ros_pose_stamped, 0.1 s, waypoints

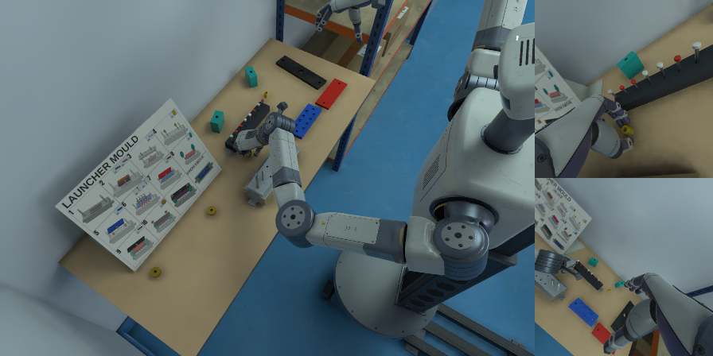R 461 -275 394, 0 0 -100, 100 0 0, 96, tips 15 -12 123, 21 106 124, 4 106 125, -13 107 122, -28 104 102. L 647 -51 22, 0 0 -100, -100 -8 0, 23, tips 15 -28 124, 23 -66 125, 7 -66 126, -10 -40 66, -21 -39 60. Base. Camera 324 591 1045, 19 -48 -86, -93 -37 0
right_pose: {position: {x: 0.4607, y: -0.2746, z: 0.3936}, orientation: {x: -0.707, y: -0.707, z: 0.000, w: 0.000}}
right_gripper: {position: 0.0960}
right_thumb: {thumb_x: 0.0149, thumb_y: -0.0121, thumb_z: 0.1231}
right_index: {index_x: 0.0211, index_y: 0.1057, index_z: 0.1242}
right_middle: {middle_x: 0.0039, middle_y: 0.1063, middle_z: 0.1253}
right_ring: {ring_x: -0.0126, ring_y: 0.1067, ring_z: 0.1216}
right_little: {little_x: -0.0282, little_y: 0.1044, little_z: 0.1022}
left_pose: {position: {x: 0.6472, y: -0.0511, z: 0.0222}, orientation: {x: 0.735, y: -0.678, z: -0.001, w: 0.000}}
left_gripper: {position: 0.0233}
left_thumb: {thumb_x: 0.0148, thumb_y: -0.0277, thumb_z: 0.1245}
left_index: {index_x: 0.0234, index_y: -0.0659, index_z: 0.1253}
left_middle: {middle_x: 0.0065, middle_y: -0.0660, middle_z: 0.1256}
left_ring: {ring_x: -0.0097, ring_y: -0.0404, ring_z: 0.0661}
left_little: {little_x: -0.0213, little_y: -0.0394, little_z: 0.0599}
base: {forward: 0.0000, left: 0.0000, turn_left: 0.000}

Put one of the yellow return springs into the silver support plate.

right_pose: {position: {x: 0.4606, y: -0.2746, z: 0.3936}, orientation: {x: -0.707, y: -0.707, z: 0.000, w: 0.000}}
right_thumb: {thumb_x: 0.0149, thumb_y: -0.0120, thumb_z: 0.1231}
left_pose: {position: {x: 0.6473, y: -0.0509, z: 0.0224}, orientation: {x: 0.735, y: -0.678, z: -0.001, w: 0.000}}
left_gripper: {position: 0.0163}
left_thumb: {thumb_x: 0.0148, thumb_y: -0.0337, thumb_z: 0.1245}
left_index: {index_x: 0.0234, index_y: -0.0609, index_z: 0.1253}
left_middle: {middle_x: 0.0065, middle_y: -0.0600, middle_z: 0.1256}
left_ring: {ring_x: -0.0095, ring_y: -0.0404, ring_z: 0.0654}
left_little: {little_x: -0.0209, little_y: -0.0395, little_z: 0.0592}
base: {forward: -0.0002, left: 0.0000, turn_left: 0.000}
